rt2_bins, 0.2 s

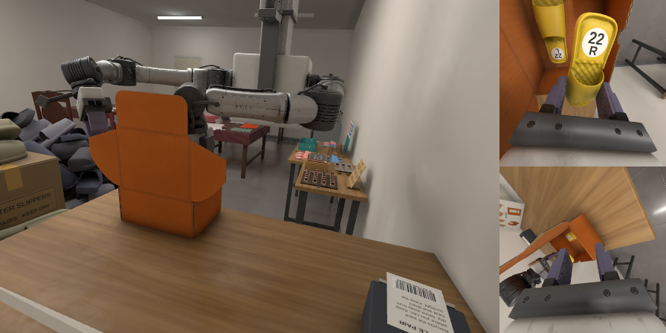R 581 -334 209, 27 48 -83, -43 -71 -56, 40. L 555 -51 141, -15 5 -99, -97 17 15, 51. Base. Camera 1108 239 351, -92 -25 -30, -29 95 8

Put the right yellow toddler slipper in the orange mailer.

0 128 128 128 128 128 128 145 127 106 122 128 129 152 132 128 128 128
